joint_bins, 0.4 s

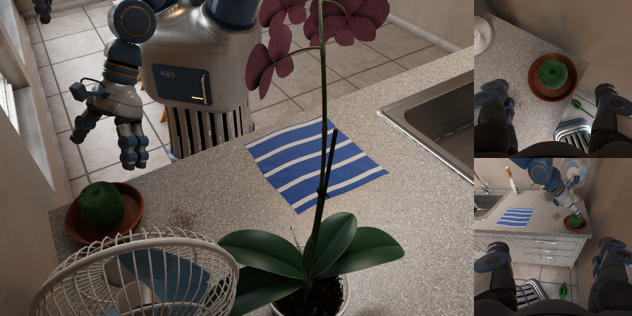R joints 11 -7 -3 146 78 40 -41, 369 -119 1199, 56 70 -44, 75 -65 -9, 115, tips 0 -72 116, 15 70 117, -15 70 117. L joints -14 43 -7 94 130 -13 -53, 641 80 1063, 59 -14 -80, -22 -98 1, 115, tips 0 69 116, 15 -69 118, -15 -69 118. Torso joints 259. Camera 1030 465 1505, -67 -24 -71, -29 96 -5

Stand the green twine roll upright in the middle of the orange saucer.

128 128 128 128 128 128 128 255 128 128 128 128 128 128 128 128 128 131 113 137 135 129 118 124 255 128 128 128 128 128 128 128 128 128 128
